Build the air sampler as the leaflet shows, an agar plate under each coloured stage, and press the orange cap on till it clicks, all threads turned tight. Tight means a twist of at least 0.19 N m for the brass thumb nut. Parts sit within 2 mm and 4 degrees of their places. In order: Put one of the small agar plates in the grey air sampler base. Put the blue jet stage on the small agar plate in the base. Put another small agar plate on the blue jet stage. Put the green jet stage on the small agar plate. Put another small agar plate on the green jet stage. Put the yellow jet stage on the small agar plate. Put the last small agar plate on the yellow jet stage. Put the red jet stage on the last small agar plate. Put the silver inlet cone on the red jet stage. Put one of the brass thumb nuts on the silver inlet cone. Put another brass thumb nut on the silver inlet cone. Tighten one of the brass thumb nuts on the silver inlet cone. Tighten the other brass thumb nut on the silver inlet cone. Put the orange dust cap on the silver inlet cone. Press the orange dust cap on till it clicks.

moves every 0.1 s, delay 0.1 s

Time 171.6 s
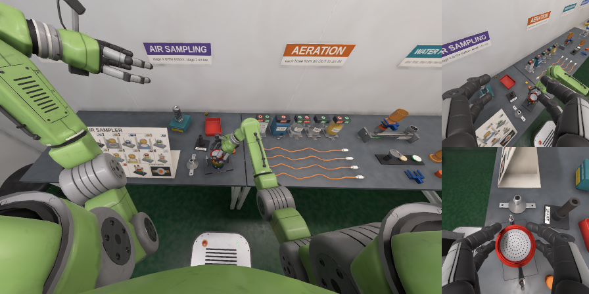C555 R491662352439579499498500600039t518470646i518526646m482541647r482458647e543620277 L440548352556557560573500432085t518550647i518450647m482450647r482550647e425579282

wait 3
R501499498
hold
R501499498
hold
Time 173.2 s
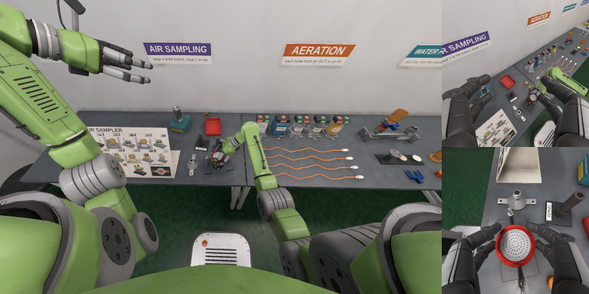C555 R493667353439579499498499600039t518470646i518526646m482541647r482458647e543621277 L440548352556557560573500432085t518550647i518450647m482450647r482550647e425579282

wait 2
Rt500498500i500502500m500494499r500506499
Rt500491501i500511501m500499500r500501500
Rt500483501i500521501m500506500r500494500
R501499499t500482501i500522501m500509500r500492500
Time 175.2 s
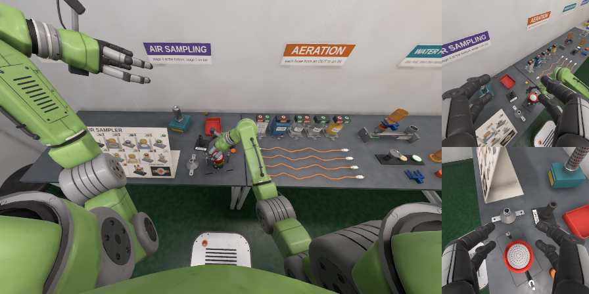C555 R485651354440578521532500595065t518460647i518541647m482542647r482458647e541621269 L440548352556557560573500432085t518550647i518450647m482450647r482550647e425579282

R468494500501529503500t500508500i500489500m500488500r500512500
R469497501502529503500t500506500i500495500m500495500r500505500
R469502500502529502500t500505500i500495500m500495500r500505500
R470507499502529502500t500501500i500498500m500498500r500502500
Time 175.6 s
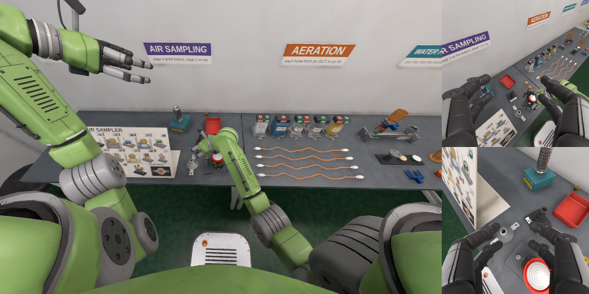C555 R471649355452575545568500573047t518468647i518531647m482531647r482469647e538623262 L440548352556557560573500432085t518550647i518450647m482450647r482550647e425579282

R470514499503530501500t500504499i500493498m500493498r500508498
R472521499503529501500t500503500i500499500m500498500r500502500
R478529499503527501500t500503499i500496499m500496499r500504499
R485536499503525501500t500501501i500502501m500501501r500498501
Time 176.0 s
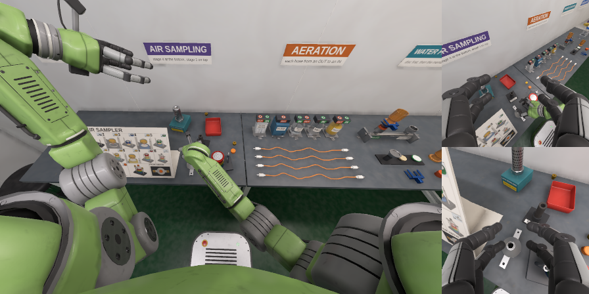C555 R459656356474572564593500538040t518471646i518527646m482527646r482473646e529624261 L440548352556557560573500432085t518550647i518450647m482450647r482550647e425579282

R493536499502518500500
R499534499501510500500
R501526498500504500500i500501500m500501500r500499500
R502518498
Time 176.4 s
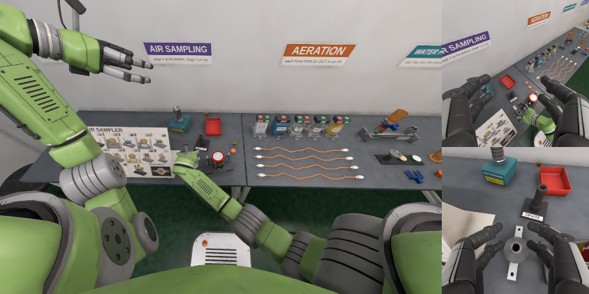C555 R457671356489571570599500516041t518472647i518528647m482528647r482472647e523625262 L441548352556557560573500432085t518550647i518450647m482450647r482550647e426579282

hold
R501502499t500500499
hold
hold
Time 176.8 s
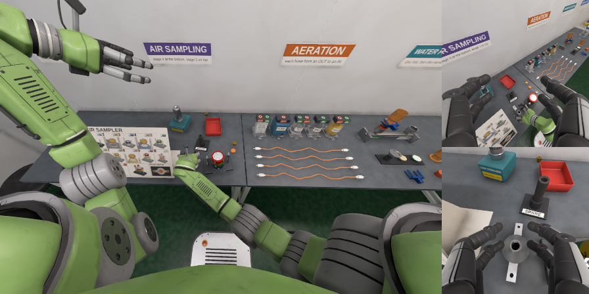C555 R456674356489571570599500515041t518472647i518528647m482528647r482472647e522626262 L441548352556557560573500432085t518550647i518450647m482450647r482550647e425579282

R501504500
R501508500501501501500
R501512499
R501513498t500502500i500497500m500497500r500503500
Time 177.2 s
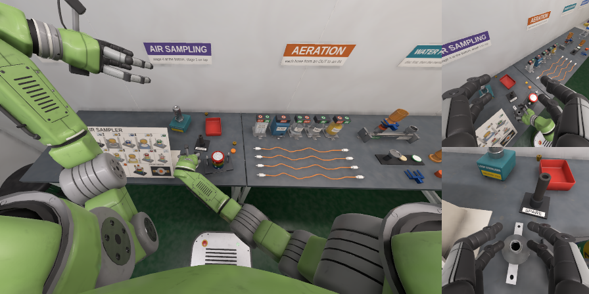C555 R456677356490571570599500515041t518472646i518528647m482528647r482472647e522626262 L441548352556557560573500432085t518550647i518450647m482450647r482550647e425579282

R501511499t500504500i500495500m500495500r500505500
R501508499i500495500r500505500
R501503499t500504500i500495500m500495500r500505500
Rt500504500i500495500m500495500r500505500
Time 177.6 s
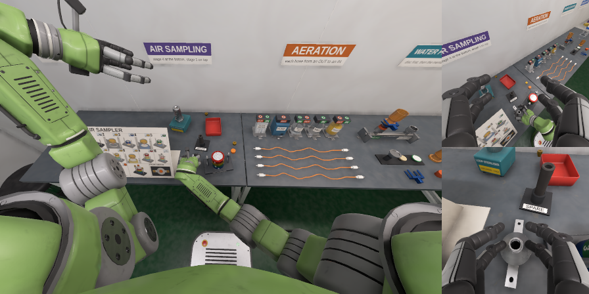C555 R456681356490570570599500514033t518475646i518524647m482524647r482476647e522627262 L441548352556557560573500432085t518550647i518450647m482450647r482550647e425579282

Rt500504500i500495500m500495500r500505500
Rt500504500i500495500m500495500r500505500
Rt500504500i500495500m500498500r500501500
Rt500504501i500495500m500500499
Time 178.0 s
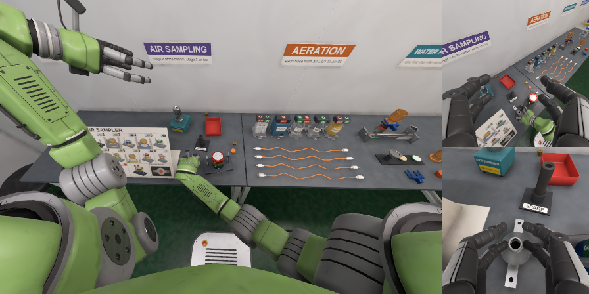C555 R456681356490570570599500515022t518480646i518519647m482520647r482480647e522627262 L441548352556557560573500432085t518550647i518450647m482450647r482550647e425579282

Rt500504500i500495500m500500499
Rt500505500i500495500
Rt500505500i500495500
Rt500505500i500495500m500500501
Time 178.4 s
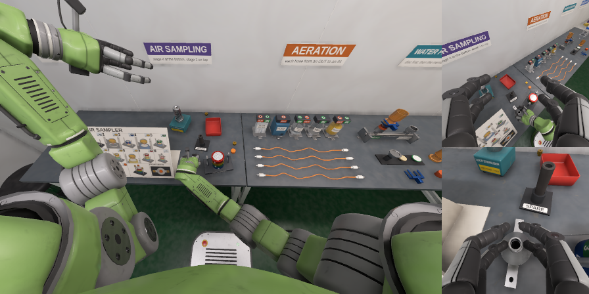C555 R456681356489570570599500515012t518485646i518513647m482521646r482479647e522627262 L441548352556557560573500432085t518550647i518450647m482450647r482550647e425579282

Rt500505500i500495500m500501500
Rt500505500i500495500m500500501
Rt500505500i500495500m500500499
Rt500505500i500496500
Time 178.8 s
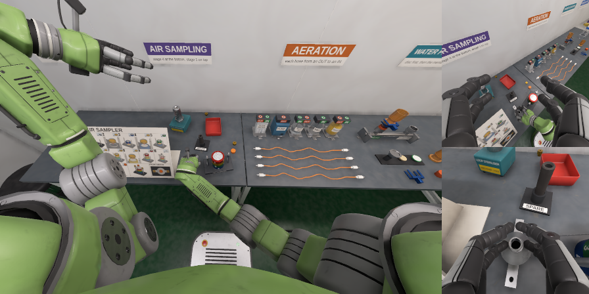C555 R456681356489570570599500515000t518491647i518508647m482522647r482479647e522627262 L441548352556557560573500432085t518550647i518450647m482450647r482550647e425579282

Rt500502499i500497498m500495499r500505499
Rt500503498i500494497m500493499r500507498
R501495499500499500500t500503498m500492499r500508498
R501489499500498500500i500494498
R501480499500495500500
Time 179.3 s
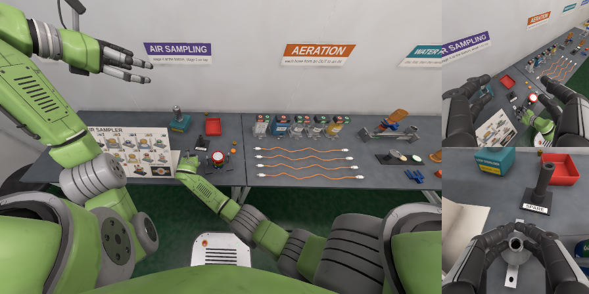C555 R456681356489571570599500515000t518493646i518506646m482520647r482480647e522627262 L441548352556557560573500432085t518550647i518450647m482450647r482550647e426579282

R502471499500489500500
R503464499500483500500
R504460499500477500500
R505459499500473500500
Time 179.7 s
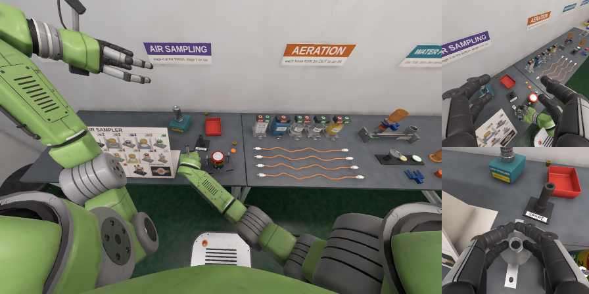C555 R457670356479571567595500530000t518493646i518506647m482520647r482481647e527626260 L441548352556557560573500432085t518550647i518450647m482450647r482550647e426579282

R507460499500471500500i500495498
R509463498500470500500
R510465498500470501500t500503499e509494511
R513468497500470501500e506493516
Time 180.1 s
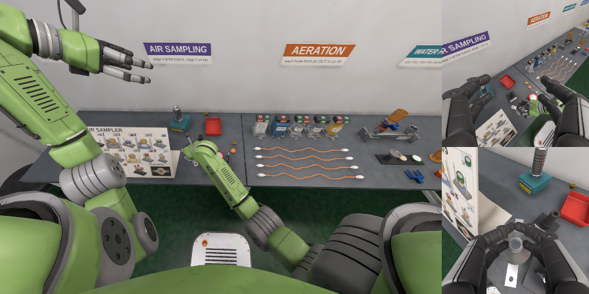C555 R458653355453571553575500566000t518493646i518506647m482520647r482481647e533624261 L440548352556557560573500432085t518550647i518450647m482450647r482550647e425579282

R517470497500470500500i500496498e505490521
R522474496500470500500
R526480495499470500500t500502498
R531486494499470500500
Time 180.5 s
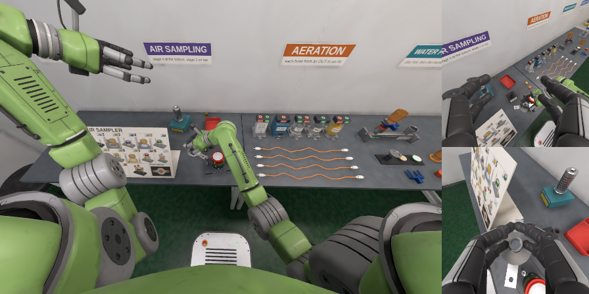C555 R464641353435570529539499592000t518493647i518506647m482520647r482481647e536620268 L440548352556557560573500432085t518550647i518450647m482450647r482550647e425579282

R536492494500469499500
R539499493500470499500
R541504492499473500500t500503499
R538508493499477500500
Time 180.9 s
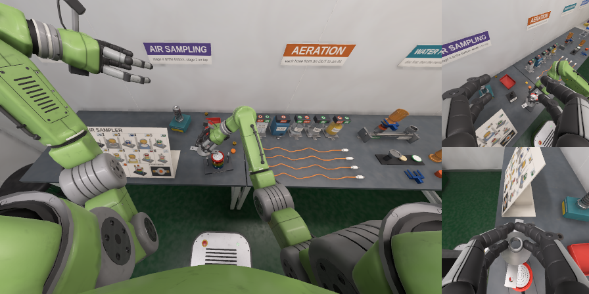C555 R478637349429570498496499600000t518492646i518505646m482520647r482481647e540614278 L440548352556557560573500432085t518550647i518450647m482450647r482550647e425579282

R531512494499481499500
R521515495499487499500
R511516497499493499500
R504512498
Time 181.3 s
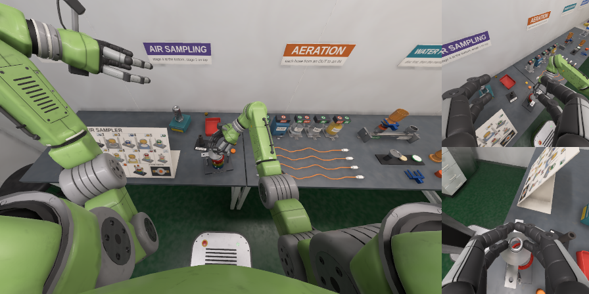C555 R491642347432570478469499595000t518493646i518505646m482520647r482481647e543610284 L440548351556557560573500432085t518550647i518450647m482450647r482550647e425579282

R501505499500499499500
hold
hold
hold
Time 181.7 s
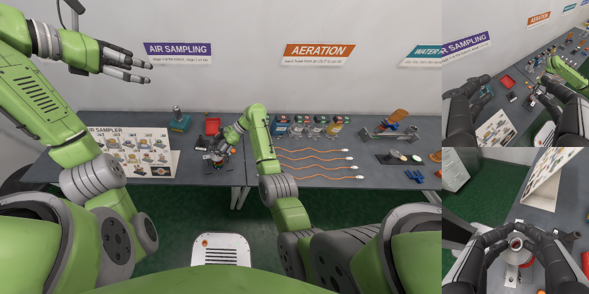C555 R492645347433570476466500594000t518493646i518505646m482520647r482481647e543610285 L440548351556557560573500432085t518550647i518450647m482450647r482550647e425579282

Rt500502499
hold
hold
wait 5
R502500503
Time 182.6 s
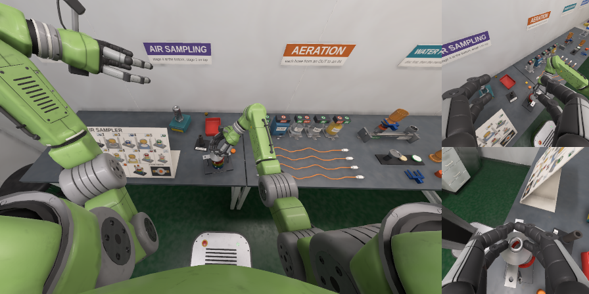C555 R492645347433571476466500594000t518492646i518505646m482520647r482481647e543610285 L440548351556557560573500432085t518550647i518450647m482450647r482550647e425579282

R503501507
R503502510
R503503511500501500500
R503504507
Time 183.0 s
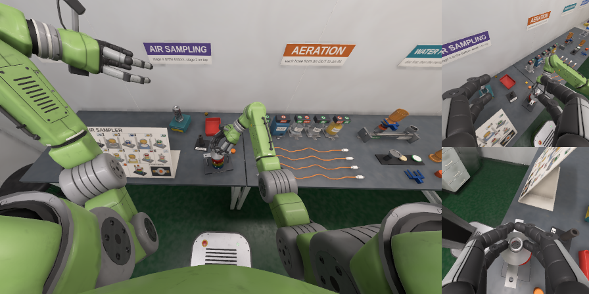C555 R493646350433570476466500594000t518492646i518505646m482520647r482481647e543609288 L440548352556557560573500432085t518550647i518450647m482450647r482550647e425579282

R502505502
R501504500
R501503499
R501504499
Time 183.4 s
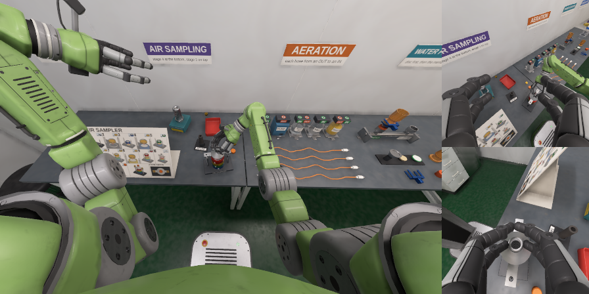C555 R493648352433570476467500594000t518492646i518505646m482520647r482481647e543609290 L440548351556557560573500432085t518550647i518450647m482450647r482550647e425579282

R501506499
R501507499
R501507499
R501507499
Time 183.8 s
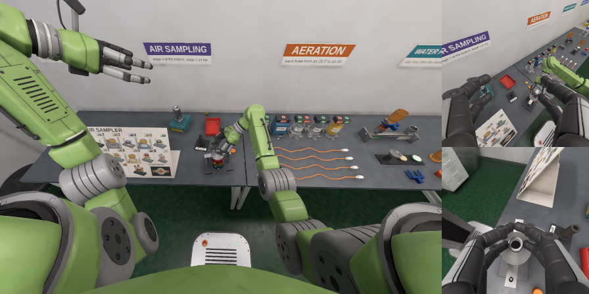C555 R493651352433570476467500594000t518492646i518505646m482520647r482481647e543610290 L440548351556557560573500432085t518550647i518450647m482450647r482550647e425579282

R501506498
R501505498
R501504499
hold
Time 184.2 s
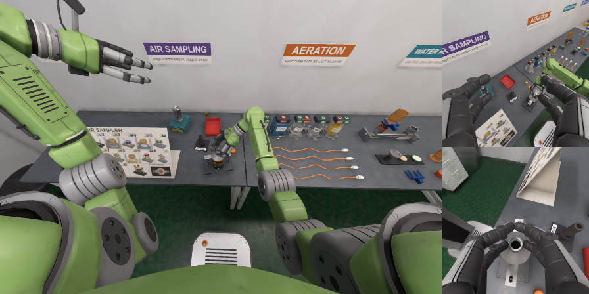C555 R493654352433570476467500594000t518492646i518505646m482520647r482481647e543612289 L440548351556557560573500432085t518550647i518450647m482450647r482550647e425579282

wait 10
Rm500494498
Rt500498500i500502500m500497499r500504499
Rt500487500i500514500m500502499r500498499
Rt500481501i500522501m500507500r500493500
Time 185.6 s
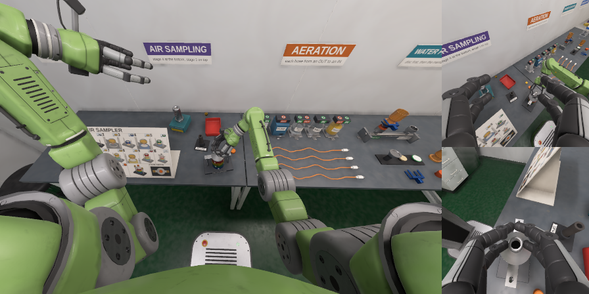C555 R493654352433571476467500594000t518492646i518506646m482520647r482480647e543612290 L440548351556557560573500432085t518550647i518450647m482450647r482550647e425579282

Rt500482501i500521501m500507500r500492500
Rt500490500i500513500m500506500
Rm500503500
Rm500501500r500499500
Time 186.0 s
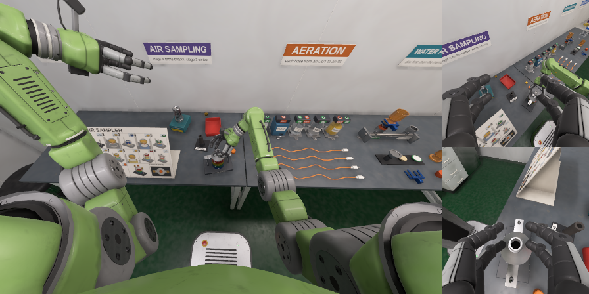C555 R493654352433571476467500594038t518472647i518526647m482527647r482474647e543612290 L440548351556557560573500432085t518550647i518450647m482450647r482550647e425579282

Rt500501500i500499500
Ri500499500
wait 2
R501493498
R501487498
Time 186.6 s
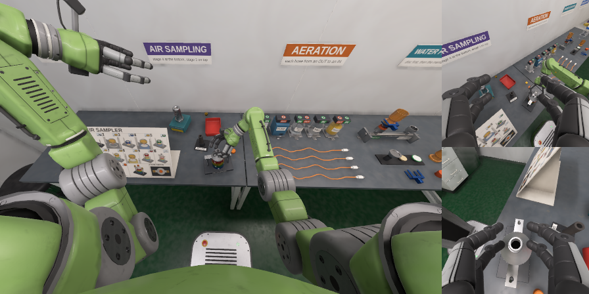C555 R493654352433571476467500594038t518473646i518527647m482528647r482473647e543612290 L440548351556557560573500432085t518550647i518450647m482450647r482550647e425579282

R501479498e500495502
R500472497t500501500i500499500m500498500r500502500
R500464496i500499500m500499500r500501500
R501458493i500499500
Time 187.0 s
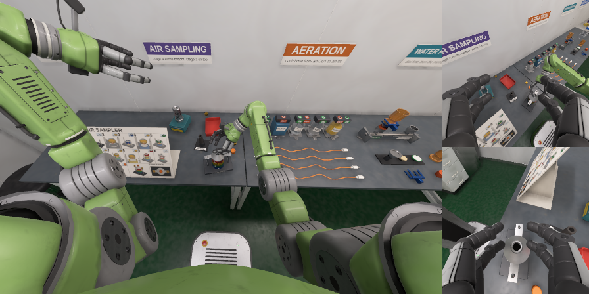C555 R493644351433571477467500594037t518473646i518527647m482527647r482473647e543609289 L440547351556557560573500432085t518550647i518450647m482450647r482550647e425579282

R501454488i500501500
R500454483t500499500i500501500
R500457479
R500462476
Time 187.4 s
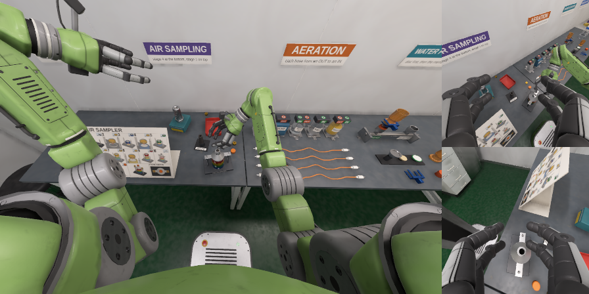C555 R493625346433571477467500595037t518473646i518527647m482527647r482474647e543601286 L440547351556557560573500432085t518550647i518450647m482450647r482550647e425579282

R500471475
R500478477500499501500e501492485
R500485482e501497490
R500491487e500499494
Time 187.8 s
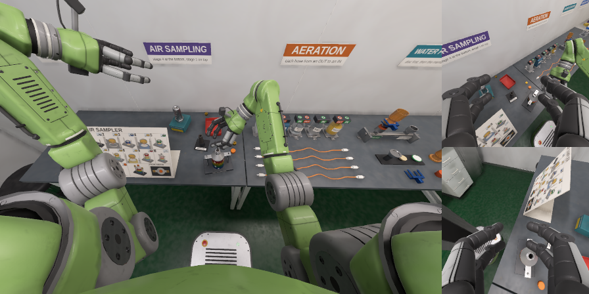C555 R493613337433571478467499594038t518473646i518527647m482527647r482474647e544595279 L440547352556557560573500432085t518550647i518450647m482450647r482550647e425579282

R501496493
R501499497
hold
hold
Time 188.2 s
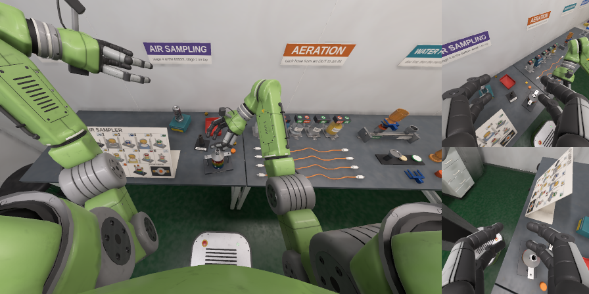C555 R493612335433570477467499594038t518473646i518527647m482527647r482474647e544594277 L440547352556557560573500432085t518550647i518450647m482450647r482550647e425579282

hold
hold
hold
R501500498
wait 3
B502503500
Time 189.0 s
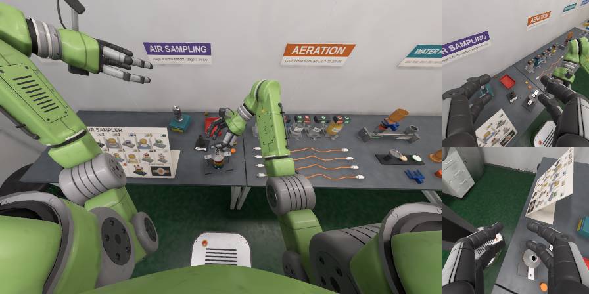C555 R493612334433570477467499594038t518473646i518527647m482527647r482474647e544594277 L440547352556557560573500432085t518550647i518450647m482450647r482550647e425579282

B507513500
B515526500
B522539500
B526546501
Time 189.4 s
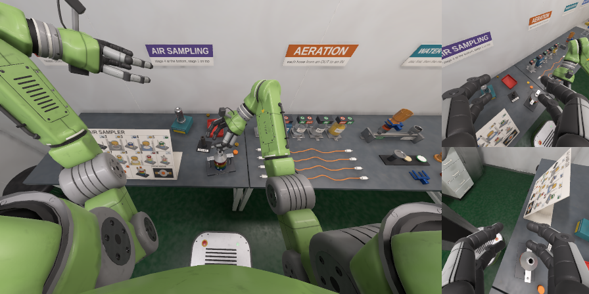C555 R492611335432570477467499594038t518473646i518527647m482527647r482474647e543595278 L440546352555557560573501432085t518550647i518450647m482450647r482550647e424579283

B527549501
B526547501
B523540500
B516528500
